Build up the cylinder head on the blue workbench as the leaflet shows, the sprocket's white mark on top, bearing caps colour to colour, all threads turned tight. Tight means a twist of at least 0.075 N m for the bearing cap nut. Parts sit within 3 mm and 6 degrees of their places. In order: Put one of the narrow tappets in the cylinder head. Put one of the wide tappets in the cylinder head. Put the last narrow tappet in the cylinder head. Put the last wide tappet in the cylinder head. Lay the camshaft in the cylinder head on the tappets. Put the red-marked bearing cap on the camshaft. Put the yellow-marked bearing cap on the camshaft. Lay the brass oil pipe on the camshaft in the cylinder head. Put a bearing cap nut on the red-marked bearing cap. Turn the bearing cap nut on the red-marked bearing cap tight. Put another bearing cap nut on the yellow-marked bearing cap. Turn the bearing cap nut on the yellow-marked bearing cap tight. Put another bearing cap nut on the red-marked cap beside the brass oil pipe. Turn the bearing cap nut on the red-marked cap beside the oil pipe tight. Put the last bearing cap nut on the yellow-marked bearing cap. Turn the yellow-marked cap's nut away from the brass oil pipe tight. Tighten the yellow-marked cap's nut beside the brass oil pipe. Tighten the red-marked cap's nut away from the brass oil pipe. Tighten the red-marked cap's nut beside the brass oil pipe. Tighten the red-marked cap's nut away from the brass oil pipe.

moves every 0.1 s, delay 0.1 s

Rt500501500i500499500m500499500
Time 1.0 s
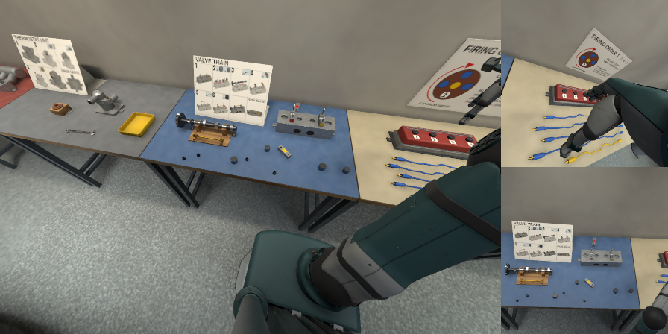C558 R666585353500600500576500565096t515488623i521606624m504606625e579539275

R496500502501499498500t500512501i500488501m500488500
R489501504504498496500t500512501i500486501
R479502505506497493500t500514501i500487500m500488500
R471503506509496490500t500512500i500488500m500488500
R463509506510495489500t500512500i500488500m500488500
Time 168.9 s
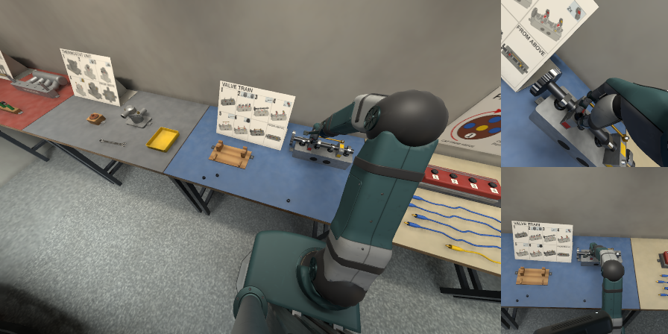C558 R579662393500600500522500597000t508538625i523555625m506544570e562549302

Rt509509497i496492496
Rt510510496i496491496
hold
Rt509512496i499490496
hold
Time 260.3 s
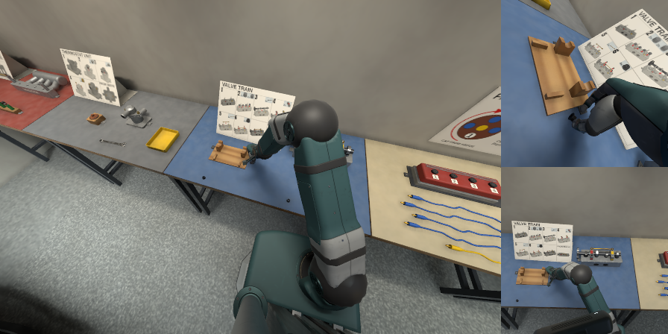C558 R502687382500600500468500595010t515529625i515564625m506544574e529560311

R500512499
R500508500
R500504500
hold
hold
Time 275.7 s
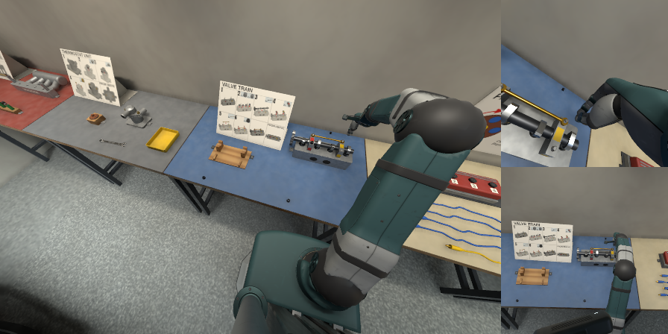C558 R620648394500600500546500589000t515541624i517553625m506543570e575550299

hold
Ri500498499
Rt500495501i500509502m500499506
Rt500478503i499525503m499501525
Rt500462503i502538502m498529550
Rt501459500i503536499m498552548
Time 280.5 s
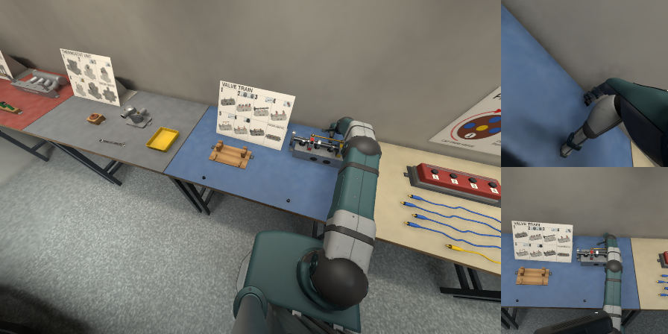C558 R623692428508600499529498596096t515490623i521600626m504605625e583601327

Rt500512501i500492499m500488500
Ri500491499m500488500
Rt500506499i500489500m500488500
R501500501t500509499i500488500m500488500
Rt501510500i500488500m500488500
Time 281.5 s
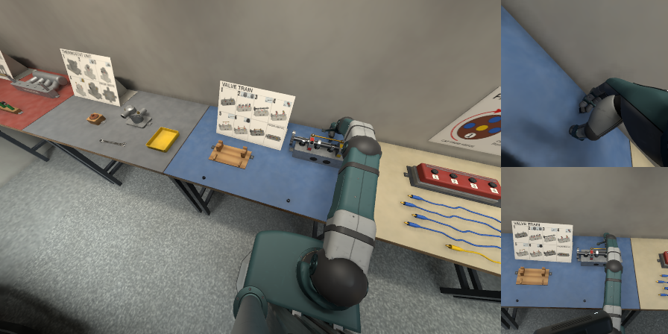C558 R623692428508600500529498596037t515519625i521570626m504571625e583600327

Rt501505499i500494499m500496499
Rt501509498i500493498m500495499
Rm500496499
Rt500499501i500505501m500502501
Rt499497502m500503501
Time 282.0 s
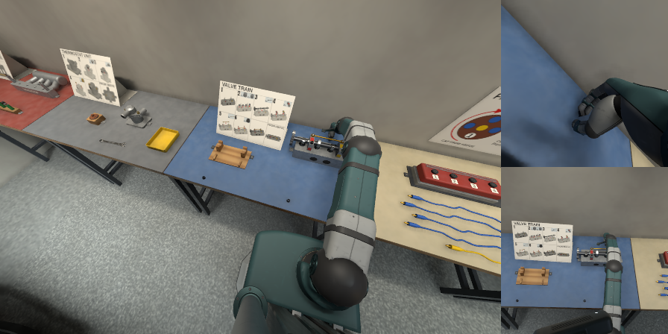C558 R623692428508600500529498596020t516529623i521562624m504566624e583601327

Rt499497501
hold
Rt500498500
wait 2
R500498500
R500496501
R500489501
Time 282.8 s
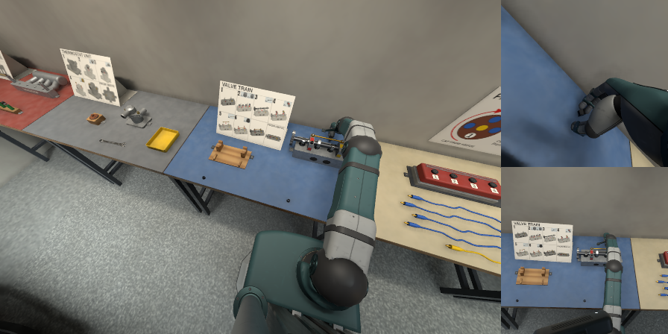C558 R623692428508600500529498596029t515524624i521569625m504568625e583600327

R500483500t500501500
R499479496
R498479492
R498486493
hold
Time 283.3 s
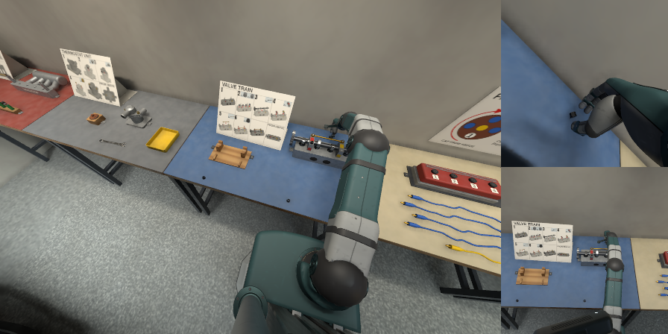C558 R622683427509600500529497596029t515525624i521569625m504568625e582592325

hold
hold
hold
Rt500496501i500505501m500497498
Rt499485502i498516502m500484486
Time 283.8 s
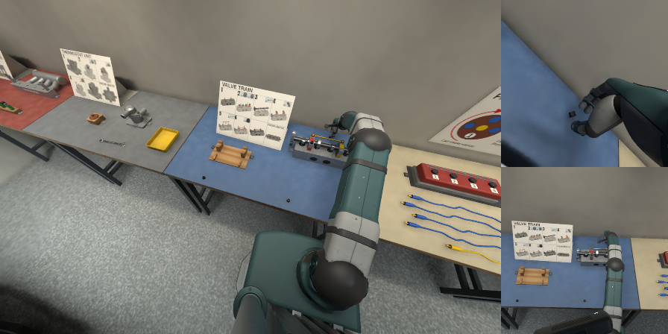C558 R622682426509600500529498596029t515525625i521569626m504568625e582591325

Rt500475501i496529500m501475467
Rt501472499i495529498m502482462
Rt501480498i496517497m502492466
Rt500486497i498508497m501498484
Rm500498493
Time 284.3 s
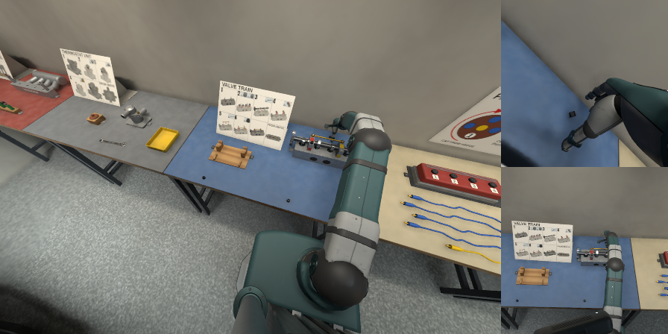C558 R622682426509600500529498596064t516493625i516602625m506544580e582591325

Rm500500496
Rt500505501i500496500m500501497
R500500500501502501500t500511501i500489500
R501500500501504502500t500515501
R501500500501504503500t500512500i500494499
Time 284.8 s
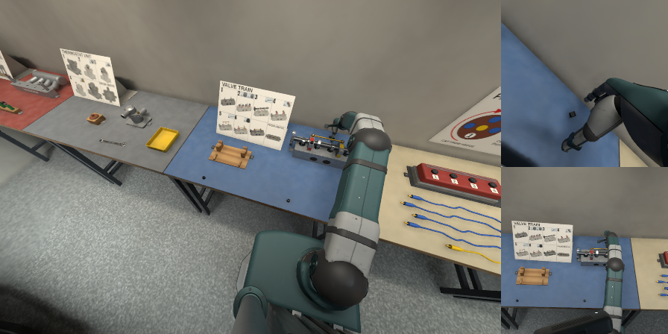C558 R622682426507600501531497595056t515497625i515592627m506544574e582591325

R501500501501504503500t500511500i500492499
R501501501502504503500t500511500i500489500
R501502501502504503500t500511500i500489500
R501502500502504503500t500510500i500488500
R501502501501504503500t500509500i500489500
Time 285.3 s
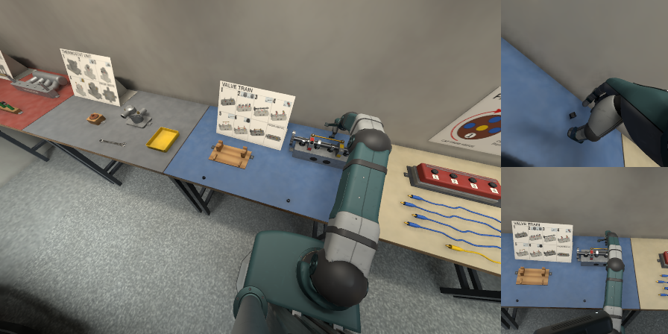C558 R622683427502600503538497592031t515514625i515578626m506544574e582591325

R501502501501504503500t500509500i500494500
R501502502502504503500t500499500
R502502502502504503500t500503499i500493499m500500499
R502503502502504503500t500501500i500498500m499500500
R502504502502504503500t500506499i500495499m500500499
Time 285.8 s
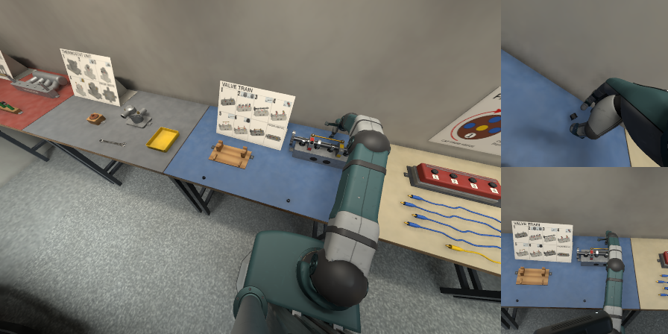C558 R623684428497600505546496589019t515522624i515567625m506544574e583593325

R501504502502504503500t500501500i500501500m500500501
R501504502501504503500t500502500
R502504503501504503500
R503504504502504503500
R502505503502504503500
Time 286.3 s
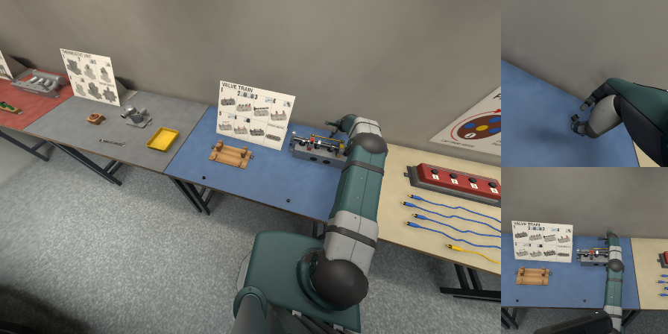C558 R624686429492599508553497585015t515525624i516568625m506543575e583596326

R501503502
hold
hold
hold
R500506500
R500511499
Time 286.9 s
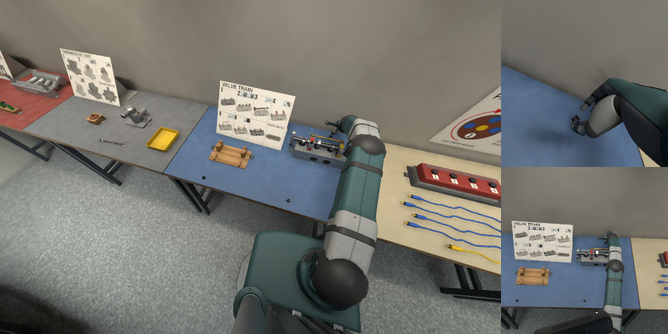C558 R624687430491599510555497583015t515525624i516568625m506543575e584598326

R500513499
R500510500
R500505500
R500502500
hold
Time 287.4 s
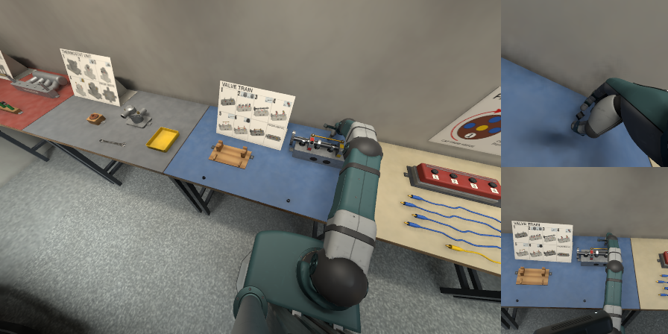C558 R624692430491599510555497583015t515525624i516568625m506543575e584601327

hold
R500500500499500500500
R501500500497500501500
hold
hold
hold
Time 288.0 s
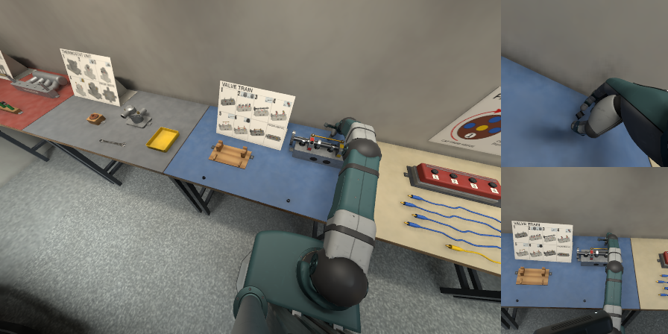C558 R624692430490599507555500584015t515525624i516568625m506543575e584603327

Rt500504500i500496500
hold
Rt500504500i500496500
Rt500504500i500496500
Rt500504500i500496500
Rt500504500i500495500
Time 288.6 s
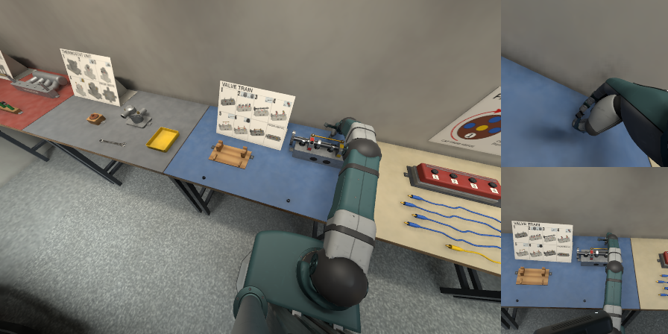C558 R624692430490599507555499584007t516531624i516563625m506543575e584603327

Rt500504500i499500500
Rt500502499i500497499m500500499
Rt500504498i501495498m500500497
hold
Rt500505499i501495499m500500497
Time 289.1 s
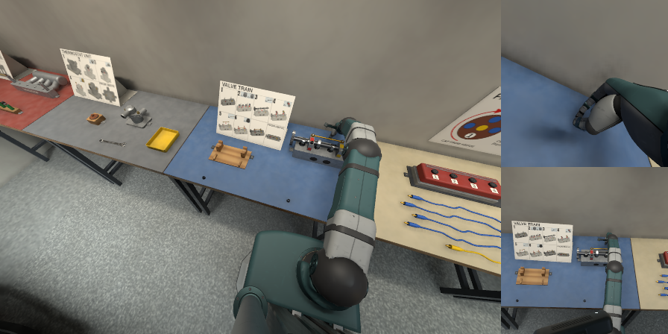C558 R624692430490599507555499584003t516534624i516559625m506544573e584603327

Rt500503500i500497500m500500497
Ri500498500m500500497
Rm500500497
Rt500504499i500497499
hold
hold
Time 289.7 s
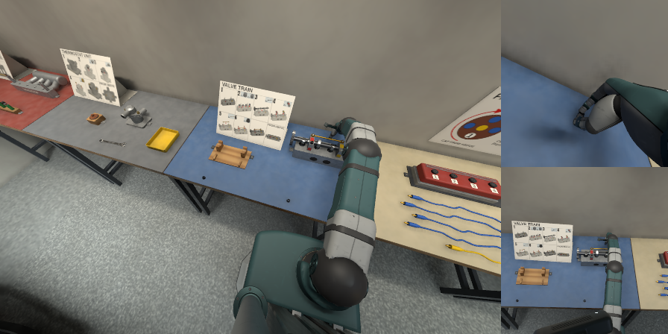C558 R624692430490599507555499584002t515534624i516559625m506544568e584603327

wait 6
Rt500502499i500498499m500500501
Rt500496500i500504500m500500502
Rt500495500i500505500m500500503
Rm500500503
Rt501498500i499502500m500500503
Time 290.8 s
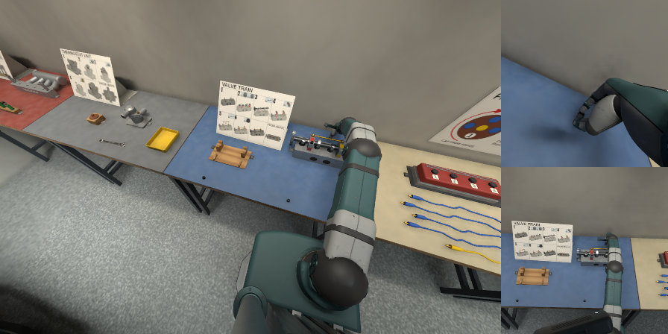C558 R624692430490599507555499584006t515531624i516562625m506544570e584603327

hold
Rt501501500i499499500m500500502
Rt501504500i501496500
Rt500508499i501492499
Rt500510499i501490499m500501501
Rt499507499
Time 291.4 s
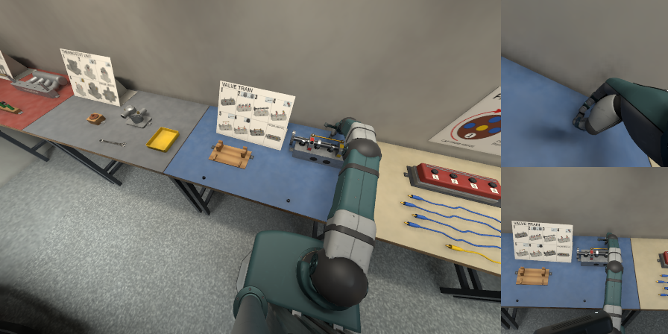C558 R624692430490599507555499584002t516534624i516559625m506544574e584603327

Ri501493498
Rt498506498
Ri502494498m500500501
Rt497507498i503494498
Ri503493498
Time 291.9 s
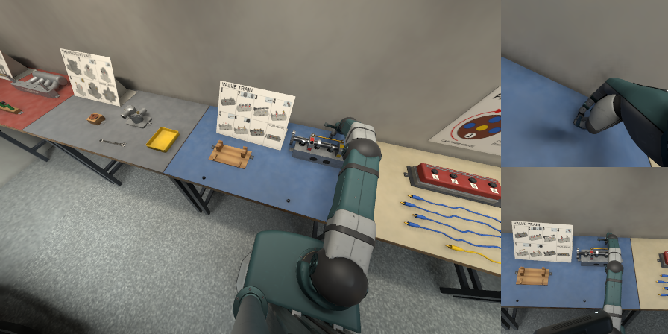C558 R624692430490599507555499584002t514534624i517558626m506545575e584603327

Rt498508499i503493498
hold
Rt499508499i502493498
Rt498500500i502500500
Rt497497500i503503500
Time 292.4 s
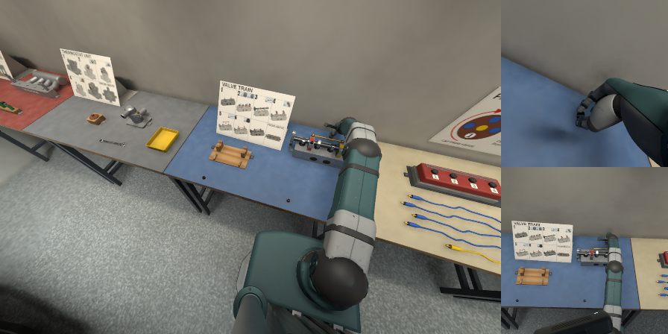C558 R624692430490599507555499584000t509536625i521557626m506545575e584603327

Rt497496500i502504500
Rt500496500i500504500
Rt504495500i496504500
Rt508496500i493503500
Rt508497500i493501500
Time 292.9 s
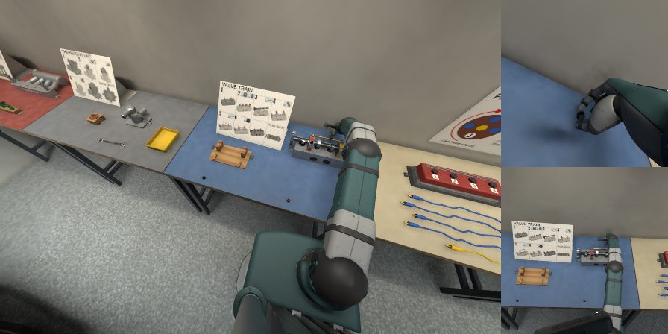C558 R624692430490599507555499584007t510531625i521563626m506545575e584603327

Rt505501499i496498499
Rt502506499i499493499
Rt501509498i501491498
Rt499509499i502491499
Ri501495499
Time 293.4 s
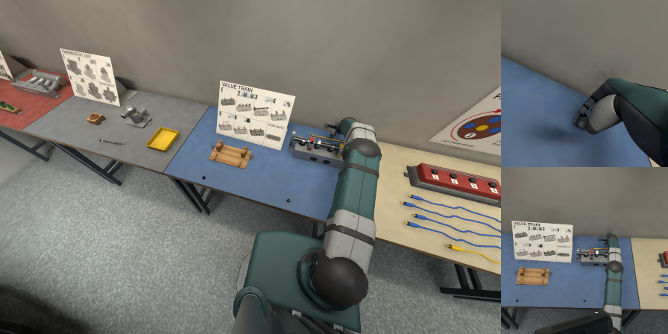C558 R624692430490599507555499584000t517536623i516556624m507545575e584603327

hold
Rt499501500
Ri500499500
Rt499501500
Ri501499500
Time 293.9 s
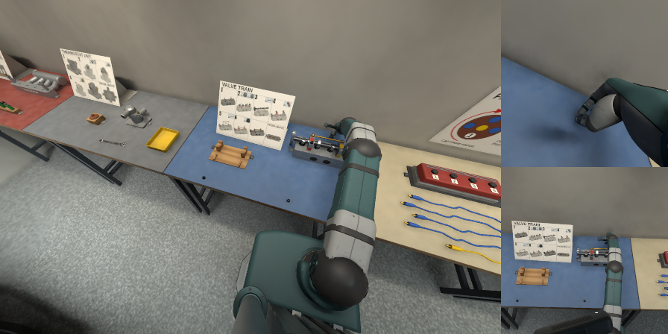C558 R624692430490599507555499584000t515540623i517553624m507545575e584603327

Rt499501499
hold
hold
Rt500497500i500504500
Rt499492501i500509501
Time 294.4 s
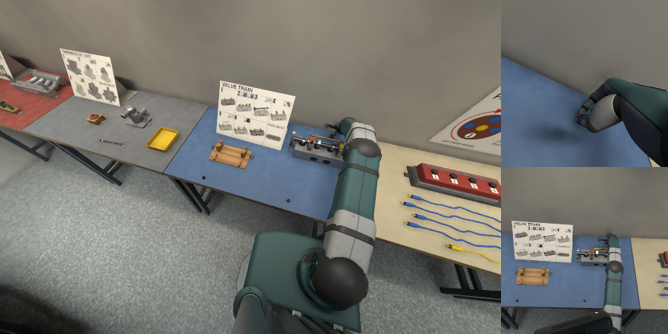C558 R624692430490599507555499584000t514540623i518553624m507545575e584603327

Rt499490501i500510501
hold
Rt501496501i499503501
hold
Rt502499500i498500500
Rt500501500i500500499
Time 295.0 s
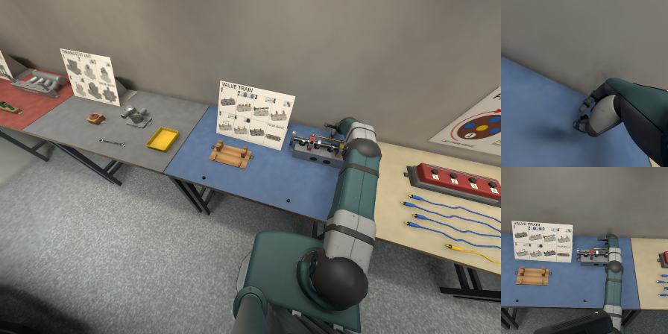C558 R624692430490599507555499584010t514529624i517563626m507545575e584603327

Rt501500500i499501500m500499499
Ri499501500
Rt501496500i499504500
R500494500i499504500
R500486500
R500485499499495497500
R500491498497490493500
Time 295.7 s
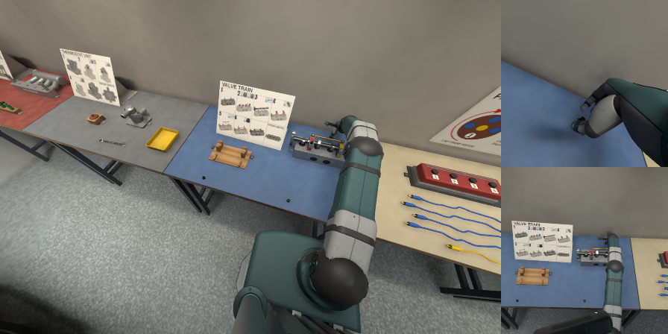C558 R624689430490599507554499584015t515526624i515568625m507544574e584601327

R501496498497487490500
R501498498497486489500
R501499497497486489500
R501499497496486490500
R501499498497487490500
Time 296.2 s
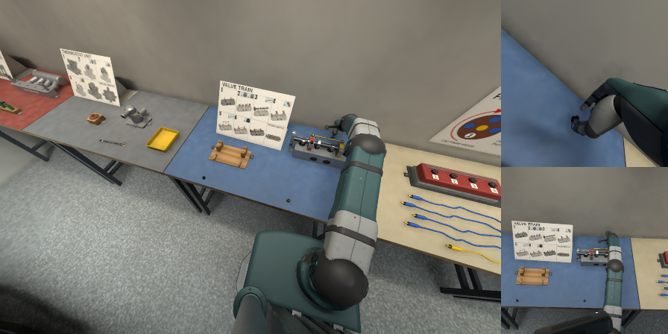C558 R625687428508600502532496595015t515526624i515568625m507544574e584597326

R501499498497488491500
R500499498498492494500
hold
R500500500
hold
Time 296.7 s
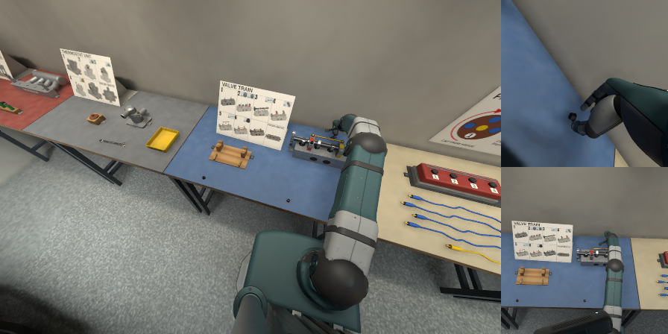C558 R626686428519598500518497598015t515526624i515568625m507544574e583596326

R501500500500500500500
R500501500498498499500
R499502501495495498500
R499503502492493498500
R499502502492493498500
R499503502492493498500
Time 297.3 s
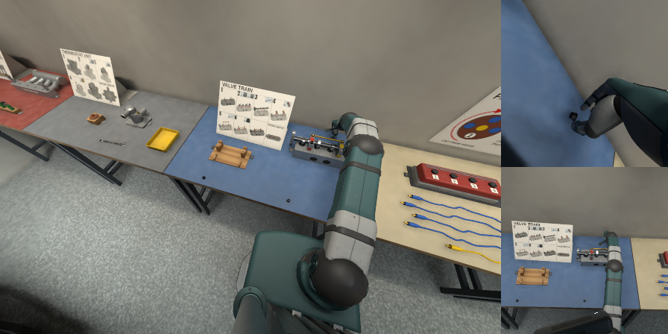C558 R626687428521598495512503599015t515526624i515568625m507544574e583600327

R499502502493493498500
R499505502495495499500
R499509501
R500510500499499500500
R500508500
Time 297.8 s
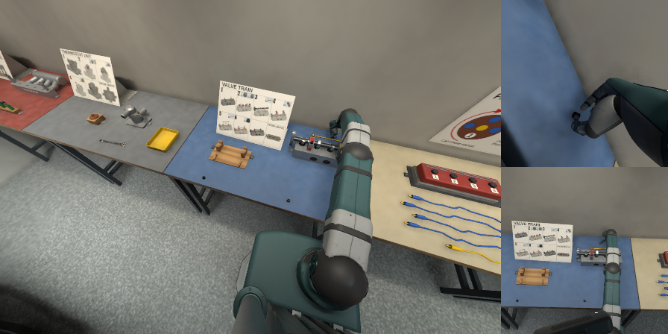C558 R625690428524596487502513599015t515526624i515568625m507544574e583610328

R500505500
R500503500
R500503500
Ri500501500
hold
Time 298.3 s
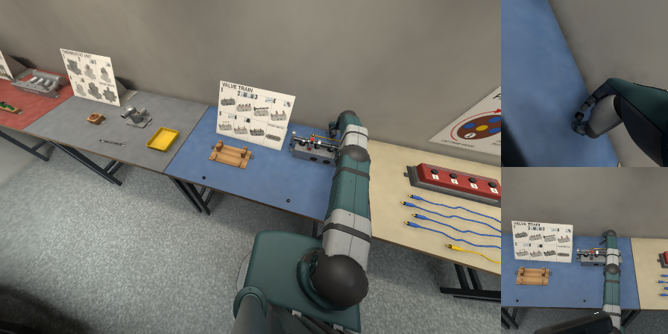C558 R626692429524596487502513599014t515526624i515567625m507544574e583613329

R500502499i500502501
Ri500503501
Rt500501501i500500501
Rt500504500i500496500
Rt500505500i500495500
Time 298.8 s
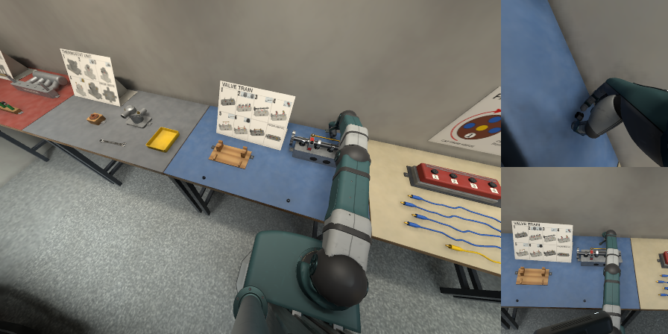C558 R626692429524596487502513599014t515526624i515567625m507544574e583613329

Rt500505500i501494500
Rt500504500i501494500
Rt500504500i501494500
Rt500504500i501494500
Rt500504500i501494500
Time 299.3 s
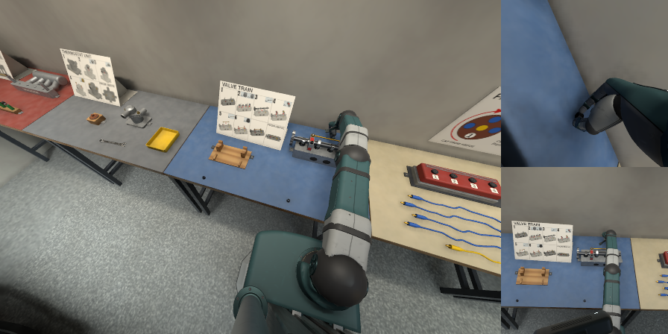C558 R626692429524596487502513599004t516532624i516560626m507544574e583613329

Rt500502499i501496498
Rt500506498i501492497m500500498
Rt501511496i502488495m500500497
R500502499t500509497i501492497m500500497
Rt501506498i501495498m500500497
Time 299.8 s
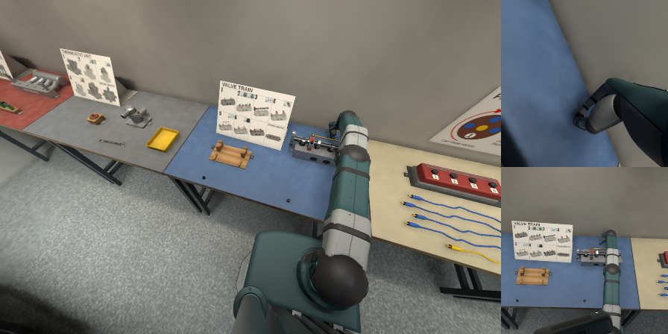C558 R625692429524596487502513599001t515534624i516557625m507544573e583613328

Rm500500497
Rm500500497
hold
R500502500502502501500
R501502500504505501500
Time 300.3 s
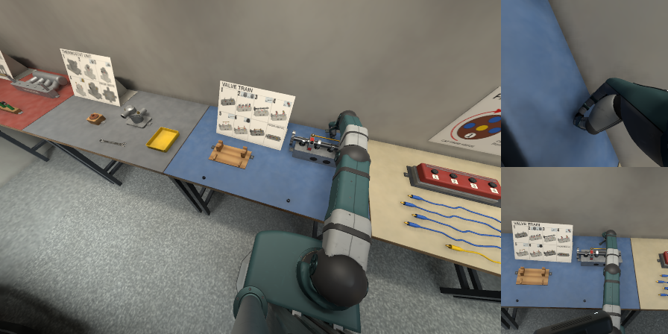C558 R625692429524596487502513599001t516534624i516557625m507544568e583613329

R501503500506506502500
R501503501506507502500
R501503501506507502500
R501504501506506502500
R501504501505505502500t501508498i500497499
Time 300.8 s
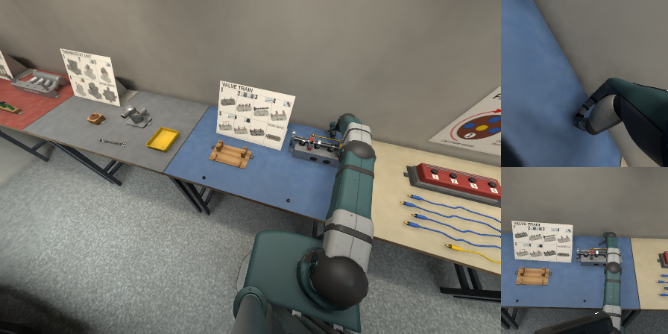C558 R626692429520598494512504599002t515533624i516556625m507544568e583607328

hold
hold
hold
R500501501
hold
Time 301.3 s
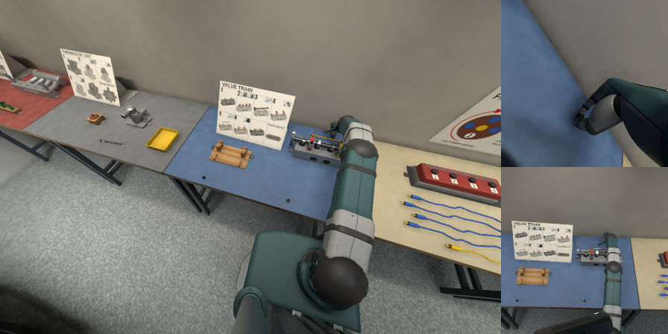C558 R626692430518598497516500599002t515533624i516556625m507544568e583605328

hold
hold
hold
hold
R500500500
hold
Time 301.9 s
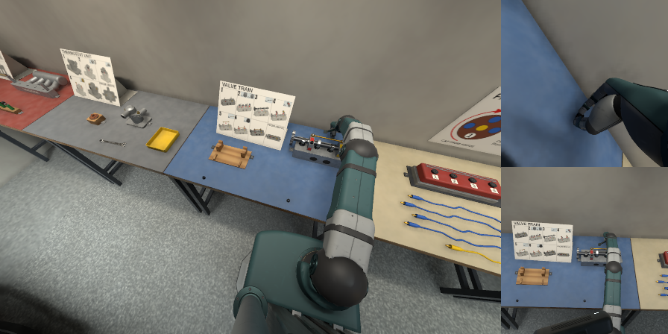C558 R626692430518598497516500599001t515534624i516557625m507544568e583605328

hold
hold
R500500500
hold
Rt502505499
hold
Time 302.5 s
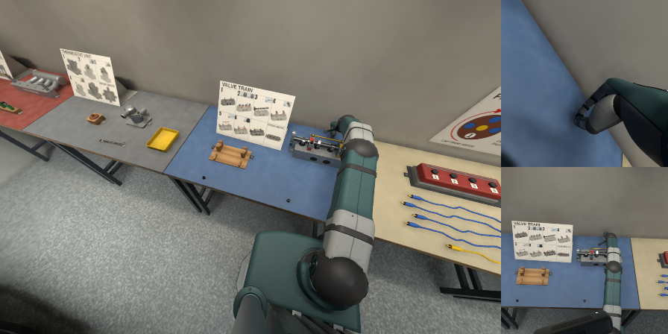C558 R626691430518598497516500599000t515535624i516557625m507544568e583604328

Rt501504499
Rt500502500i500499500
Rt499499500i500501500
Rt500497500i500503500
Rt500496500i500504500
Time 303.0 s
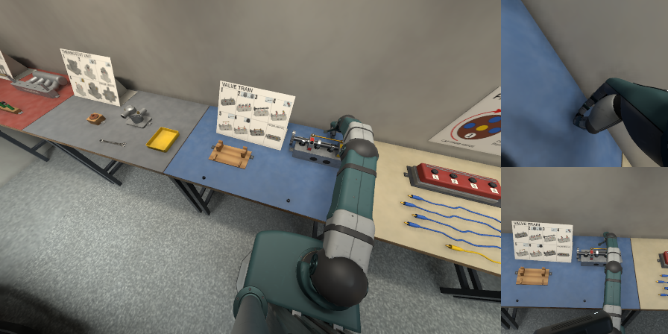C558 R626691430518598497516500599001t516534624i516558625m507544568e583604328

hold
Ri499504500m500500501
Ri499503500m500500502
Rt499499500i499503500
Rt500498500m500500502
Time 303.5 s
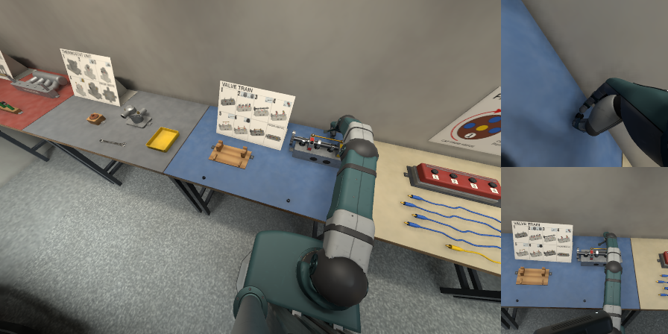C558 R626692430518598497516500599008t516531624i515563625m507544569e583604328

Rm500500502
R500502498t500499500m499500502
R500504497m499500502
R500504497m500500502
Rm500500502
hold
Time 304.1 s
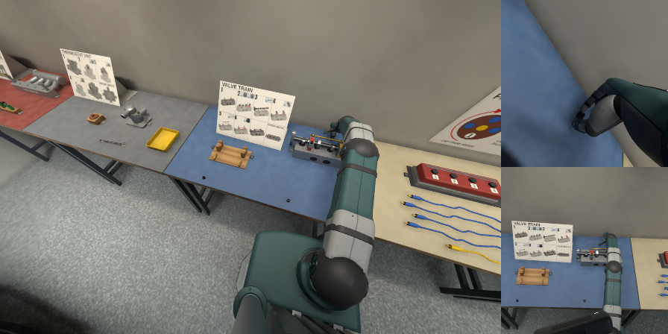C558 R626692429519598497516500599010t515529624i515565625m506544573e583604328

hold
Rt500503500i501496500
hold
Rt500504500i501495500
Rt500503501i501494500
Rt500503501
Rt500504500i501493499
